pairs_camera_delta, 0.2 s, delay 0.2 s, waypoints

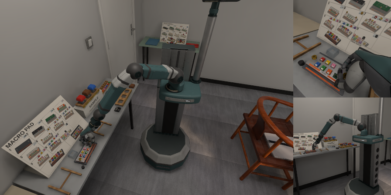R -393 317 1021, 10 96 25, -98 4 21, 9, tips 18 30 106, 18 64 108, 7 43 75. Base. Camera 1691, 1 -76 -65

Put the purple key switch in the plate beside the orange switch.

position x=+0 y=+3 z=+4 rotation rx=+0.1 ry=+0.0 rz=+0.3 grip=+1 thumb thumb_x=+0 thumb_y=+0 thumb_z=+0 index index_x=+0 index_y=+0 index_z=+0 middle middle_x=+0 middle_y=+0 middle_z=+0 | base forward=+0 left=+0 turn_left=+0.0
